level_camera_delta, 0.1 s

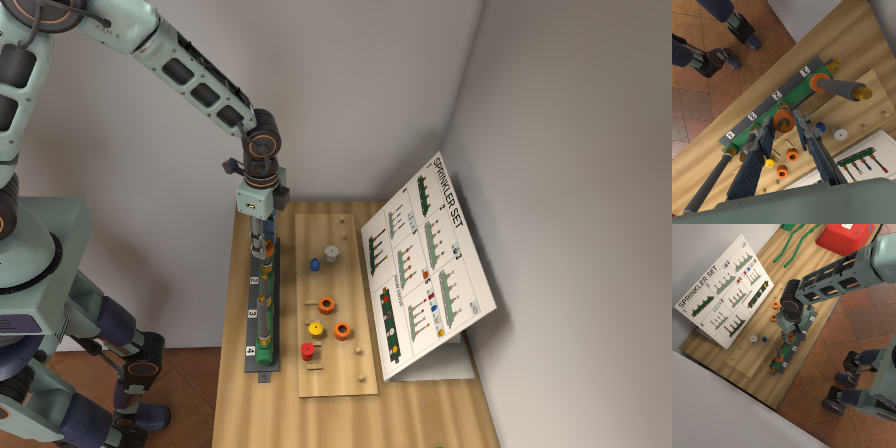R -93 770 670, 0 100 0, 35 0 94, 34. Base. Camera 912, 6 72 69, 100 -8 0

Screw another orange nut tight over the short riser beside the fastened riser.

R500524500500500500466 B500500500
